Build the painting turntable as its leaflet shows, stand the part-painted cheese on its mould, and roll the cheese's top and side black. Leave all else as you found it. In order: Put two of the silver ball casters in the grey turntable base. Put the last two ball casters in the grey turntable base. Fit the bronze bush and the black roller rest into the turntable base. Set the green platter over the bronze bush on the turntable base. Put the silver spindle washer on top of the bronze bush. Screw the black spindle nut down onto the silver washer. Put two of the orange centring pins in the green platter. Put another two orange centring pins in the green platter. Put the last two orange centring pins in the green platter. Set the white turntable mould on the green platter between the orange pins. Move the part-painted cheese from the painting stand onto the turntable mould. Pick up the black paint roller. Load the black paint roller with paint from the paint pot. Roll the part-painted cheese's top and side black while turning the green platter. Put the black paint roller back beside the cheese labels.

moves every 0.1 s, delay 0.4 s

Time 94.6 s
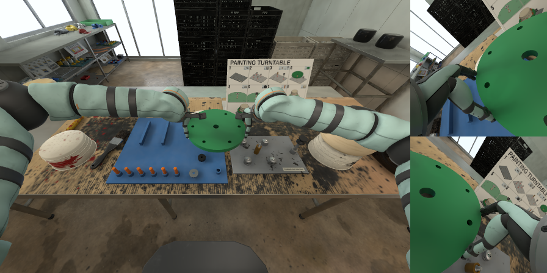C547 R543596350490599502510499600080t508489602i519590604m505590606e608553288 L488596350510600500509499400080t507509602i520409604m505411605e414536300 E500540

R540506486i512496500 L554505484
R536508487i512496500 L550508485i510507501
R527509489i512496500 L541509488
R518509491i512497500 L532509490
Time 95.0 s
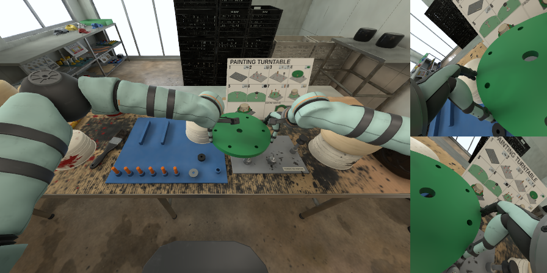C547 R569597343490599501510500600080t508489602i519590604m505590606e625548268 L513597343509600500509499400080t507510602i520410604m505411605e439535305 E500540

R507510494 L521509492
R497511496i513497499 L511509495
R492507497i513497499 L506506497
Ri513498499 L505501497i510507501
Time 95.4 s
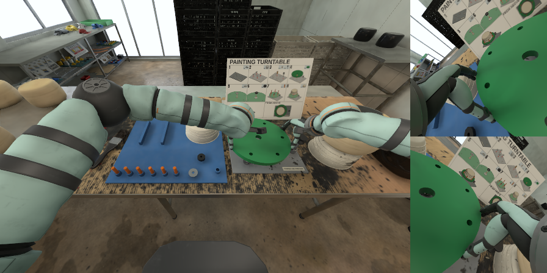C547 R584602339490599501510500600080t508489601i519590604m505590606e630545256 L528602339509600500510499400080t507510602i520411604m505411605e454539305 E500540

Ri513498499 Li510509502
Ri513498499 Li509510502
Ri513498499 L505496496i509511502
R490497498i513498499 Li509513503
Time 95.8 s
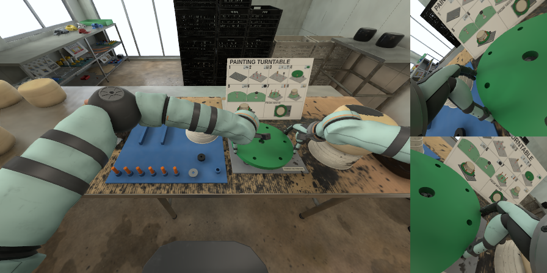C547 R586606339490599501510500599080t508489601i520590604m505590606e631546255 L530606339510600500509499400080t507510602i520411604m505411605e456542305 E500540

Li509514503
Li508515503
Ri512498499
Ri512498499
Ri512499499
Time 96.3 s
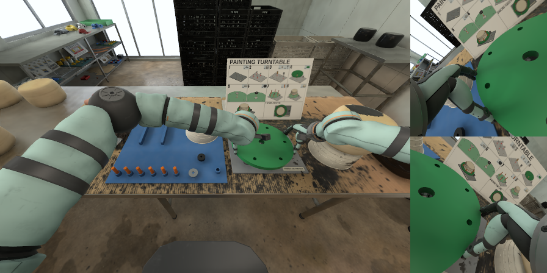C547 R586607339490600501510500599080t508490602i520590604m505590606e631546256 L530606339510600500510500400080t507511601i519413604m505411605e456542305 E500540

Ri512499499
Ri512499499
Ri512499499
Ri512499499 Li509514503
Ri512499499
Ri512499499 Li509513502
Ri512499498
Li510511501
Ri512499498
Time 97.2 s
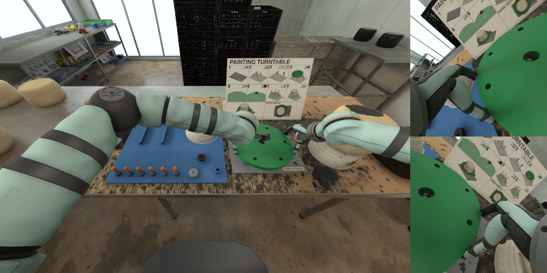C547 R586607339490600500510501599080t507490601i520590604m505590606e631546256 L530606339510600501510500400080t508512601i519414605m505411605e456542305 E500540

R489496499i512499498 L504496497
R488497499 L503496498i509513502
R489499499i512499498 L504498498
R490501499 L505501497
R490501498i512499499 L505502496
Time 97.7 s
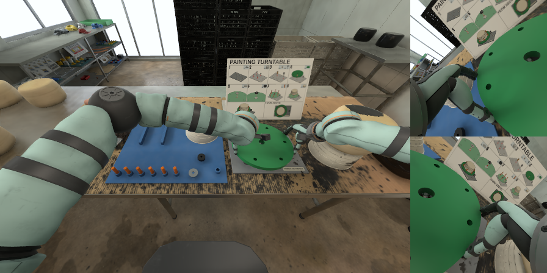C547 R586607339490600500510501600080t507490601i520591604m505590606e631546256 L530606339510600501510500400080t508512601i519416605m505411605e456542305 E500540

R490502498i512499499 L506502496i510512502
R491502498i512500498 L506502496
R490502498i512500498 L506502496
R490504498i512499499 L505503496
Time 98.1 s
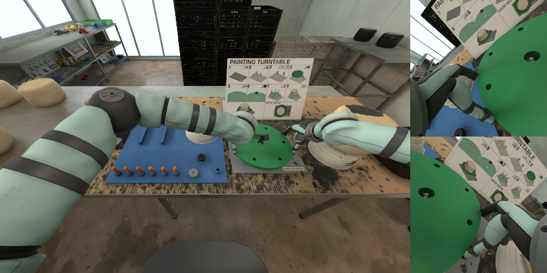C547 R586608339490600500510500600080t507490602i520591604m505590606e631547256 L530608339510600501510500400080t508512601i519416606m505411605e456543305 E500540

R491505498i512499499 L506505497t508494502
R499498500500500500500i512498499 L500499500500500500500t508494502
Ri511497500
hold
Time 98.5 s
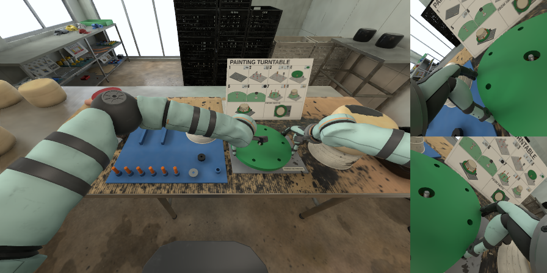C547 R586609339490600501510500600080t507490602i520592603m505590606e631548257 L530609340510600501510500400080t508512601i520415605m505411605e456544306 E500540

Ri507498499 Li504508501
Ri507499499
Ri506499499 Li503507500
Ri505499499
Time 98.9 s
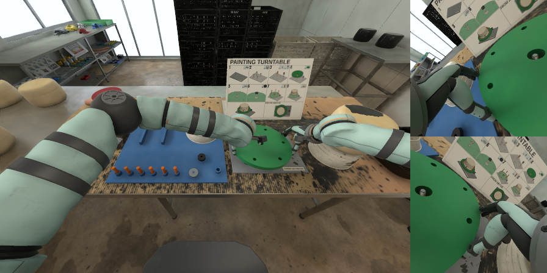C547 R587610340490600501512500599080t509490602i525591604m505590606e631548256 L529609340510600502512500401080t511512601i524419606m505411605e456544305 E500540

Ri504500499 Li502506500
Ri504500499 Li503507501
Ri503500499 Li501507501
R494496498i503500499 L502496498i502508502
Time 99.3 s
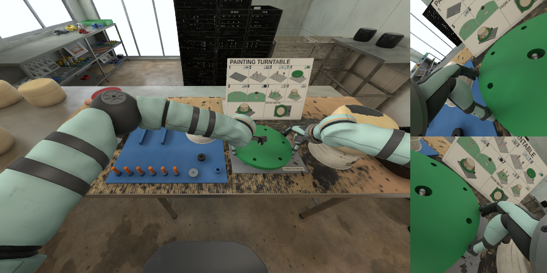C547 R587610339490600501511500599080t509490602i525590604m505590606e631548256 L529609340510600502511501401080t511512601i524418606m505411605e456544305 E500540

R495495498i502500499 L502495498i502509502
R495494498i502501499 L502494498i501509501
R495493498i501501499 L502493497t505495501i501509501
Ri501501499 Lt506495501i500508501
R495495498i501501499 Lt503495501i500507501
